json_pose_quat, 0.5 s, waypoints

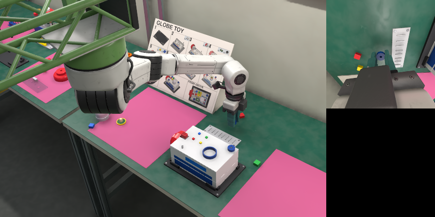R 877 84 41, 0 0 -100, -96 -27 0, 25. Base. Camera 25 -686 1068, 43 64 -64, 78 -62 -8
{"arm": {"position": [0.877, 0.084, 0.041], "rotation": [0.001, -0.798, 0.603, -0.002], "gripper": 0.025}, "base": [0.000, 0.000, 0.000]}

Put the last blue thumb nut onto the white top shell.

{"arm": {"position": [0.843, 0.042, 0.138], "rotation": [0.000, -0.947, 0.323, 0.002], "gripper": 0.012}}
